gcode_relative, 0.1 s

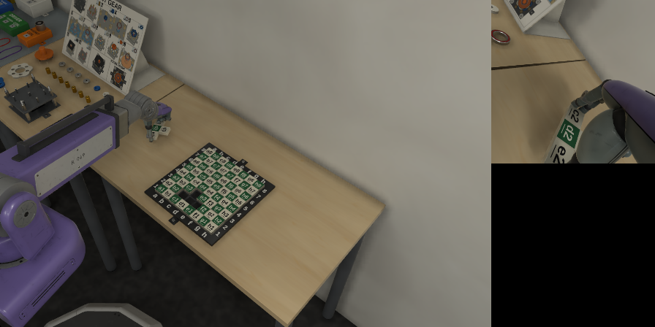R 646 102 855, 2 0 -100, 96 28 2, 85, tips 15 -3 122, 23 97 121, 7 96 123, -8 28 65, -17 31 57. Base. Camera -172 -684 1907, 59 32 -74, 50 -87 2

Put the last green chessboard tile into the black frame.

G91 G1 X-10.8 Y-24.3 Z0.5 A0.0 B0.1 C5.9 S69.9
